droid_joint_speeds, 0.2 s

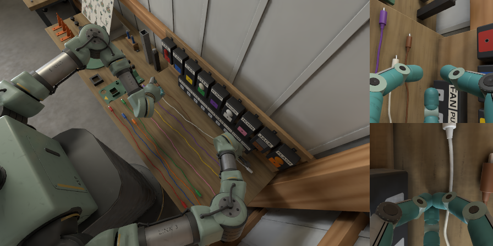R joints 83 31 -116 75 77 -66 -69, 655 -291 22, 40 -23 -89, -76 45 -46, 0, tips 0 -6 148, 7 4 147, -7 4 147. L joints 93 18 -123 112 96 -133 19, 545 205 147, 58 58 -57, 35 45 82, 24, tips 0 20 147, 17 -10 146, -17 -10 146. Torso joints 420. Base. Camera 298 -285 894, 28 30 -91, 76 -65 2

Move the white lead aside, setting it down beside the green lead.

[-0.02, 0.03, -0.01, 0.10, -0.08, -0.02, 0.11, 1.00, 0.000, 0.000, 0.000, -0.006, -0.003, 0.001, 0.006, -0.003, 0.001, -0.09, -0.10, 0.12, -0.42, 0.17, 0.15, -0.07, 0.83, 0.000, 0.000, 0.000, 0.000, 0.000, 0.000, 0.000, 0.000, 0.000, 0.000, 0.000, 0.000, 0.00]
